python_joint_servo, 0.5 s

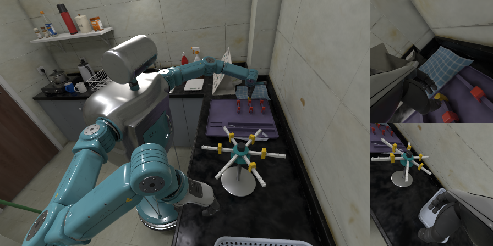R joints 101 61 -59 102 93 -97 13, 489 -309 312, -24 -9 -97, 84 47 -26, 52, tips 15 14 124, 21 80 125, 4 80 125. L joints 97 66 -108 55 64 -76 104, 481 690 69, 1 -1 -100, 26 -97 1, 22, tips 15 -28 124, 24 -65 126, 7 -66 125. Torso joints 226. Base. Camera 621 -475 766, -42 66 -62, 89 44 -14
right.servo_j([1.756, 1.072, -1.036, 1.777, 1.628, -1.699, 0.221])
right.gripper.move(0.052)
right.move_thumb(0.015, 0.014, 0.124)
right.move_index(0.021, 0.080, 0.125)
right.move_middle(0.004, 0.080, 0.125)
left.servo_j([1.686, 1.144, -1.891, 0.960, 1.119, -1.319, 1.818])
left.gripper.move(0.022)
left.move_thumb(0.015, -0.028, 0.124)
left.move_index(0.024, -0.065, 0.126)
left.move_middle(0.007, -0.066, 0.125)
torso.move(0.226)
base.move(0.000, 0.000, 0.000)

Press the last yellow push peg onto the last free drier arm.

right.servo_j([1.756, 1.072, -1.036, 1.777, 1.628, -1.698, 0.221])
left.servo_j([1.667, 1.116, -1.951, 0.921, 1.164, -1.257, 1.832])
left.gripper.move(0.023)
left.move_index(0.024, -0.066, 0.126)
left.move_middle(0.007, -0.066, 0.126)
